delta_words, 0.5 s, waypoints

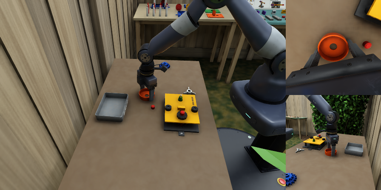R 10 601 730, 0 100 0, 49 0 -87, 78. Base. Camera 617, -1 64 77, 100 2 0

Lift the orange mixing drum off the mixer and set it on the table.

R right 1 down 3 near 1 open 14 B500500500
